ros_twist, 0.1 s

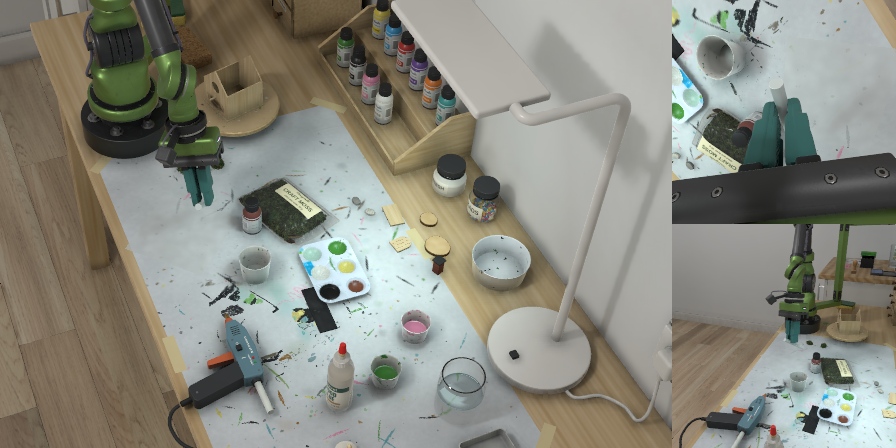R 268 -203 112, 24 -16 -96, -94 -29 -19, 10. Camera 921 -1383 1491, -22 64 -73, 93 37 4

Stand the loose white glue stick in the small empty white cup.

twist: {linear: {x: 0.101, y: -0.045, z: 0.047}, angular: {x: -0.78, y: -0.26, z: 0.13}}
gripper: {position: 0.000}
